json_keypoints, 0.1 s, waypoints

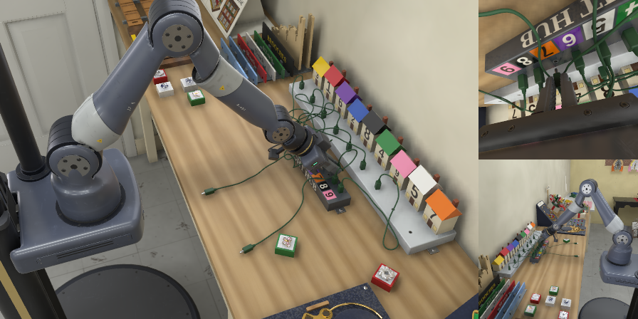R 650 -107 912, 68 -12 -72, 18 98 1, 11. Base. Camera 117 -913 1848, 24 68 -70, 94 -33 0
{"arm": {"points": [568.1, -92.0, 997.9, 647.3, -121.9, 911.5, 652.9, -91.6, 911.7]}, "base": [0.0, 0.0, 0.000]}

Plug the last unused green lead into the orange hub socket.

{"arm": {"points": [561.9, -90.1, 1001.5, 641.6, -114.5, 914.6, 645.0, -94.8, 914.5]}, "base": [0.3, -0.3, 0.000]}
